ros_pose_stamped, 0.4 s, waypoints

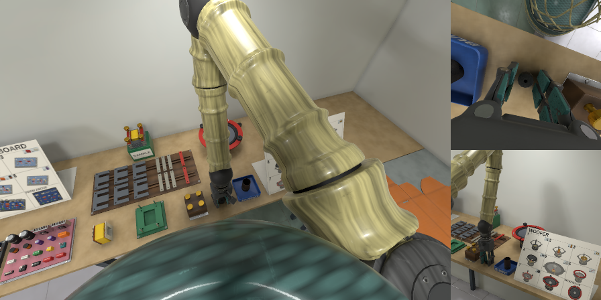R 465 -126 21, 0 0 -100, -4 100 0, 40. Base. Head -19 52. Camera 121 -25 849, 58 -20 -79, -33 -94 0
pose: {position: {x: 0.4650, y: -0.1260, z: 0.0205}, orientation: {x: -0.019, y: 1.000, z: 0.002, w: 0.001}}
gripper: {position: 0.0401}
base: {forward: 0.0000, left: 0.0000, turn_left: 0.000}
head: {pan: -0.334, tilt: 0.908}

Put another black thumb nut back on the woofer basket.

pose: {position: {x: 0.4654, y: -0.1258, z: 0.0207}, orientation: {x: -0.019, y: 1.000, z: 0.002, w: 0.002}}
gripper: {position: 0.0191}
